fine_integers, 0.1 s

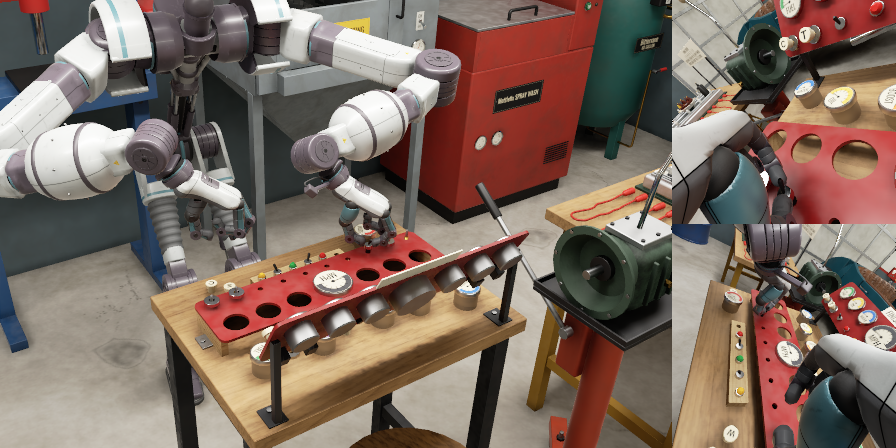R 664 -159 980, 0 0 -100, 42 91 0, 15, tips 24 33 133, 26 83 136, 9 54 93. L 687 188 887, 1 7 -100, -55 -83 -7, 3, tips 24 -41 134, 27 -73 136, 9 -56 78. Base. Camera 1916 -585 1806, -75 42 -51, 47 88 3
66449,-15892,98036,-6800,-30666,7,1542,2425,3307,13350,2557,8329,13584,854,5450,9277,68656,18771,88682,-29349,8883,147,335,2399,-4052,13379,2739,-7277,13583,855,-5576,7831,0,0,0

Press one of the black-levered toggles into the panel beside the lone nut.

66453,-15870,98106,-6801,-30673,2,1527,2420,3307,13285,2560,8269,13529,853,5519,9260,68659,18771,88482,-29341,8903,120,0,2511,-4940,13019,2875,-6402,13147,855,-5578,7821,5,-19,-1
